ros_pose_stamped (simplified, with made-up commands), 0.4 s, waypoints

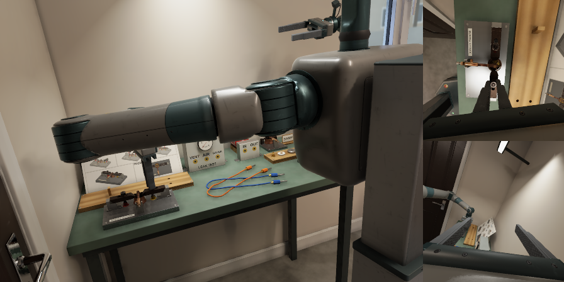R 550 -245 562, 34 94 -7, 91 -30 28, 128. L 557 423 79, 0 0 -100, 100 3 0, 17. Base. Camera -408 618 546, 85 -41 -32, -46 -88 -10
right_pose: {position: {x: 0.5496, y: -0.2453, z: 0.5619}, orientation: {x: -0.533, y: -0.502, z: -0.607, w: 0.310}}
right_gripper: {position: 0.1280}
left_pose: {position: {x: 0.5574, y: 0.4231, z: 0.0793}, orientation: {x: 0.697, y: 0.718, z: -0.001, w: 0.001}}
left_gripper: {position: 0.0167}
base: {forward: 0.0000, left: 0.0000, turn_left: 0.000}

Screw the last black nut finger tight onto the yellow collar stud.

right_pose: {position: {x: 0.5496, y: -0.2452, z: 0.5619}, orientation: {x: -0.532, y: -0.502, z: -0.607, w: 0.310}}
left_pose: {position: {x: 0.5574, y: 0.4231, z: 0.0793}, orientation: {x: 0.897, y: 0.443, z: -0.002, w: 0.000}}
left_gripper: {position: 0.0000}
base: {forward: 0.0001, left: 0.0000, turn_left: 0.000}
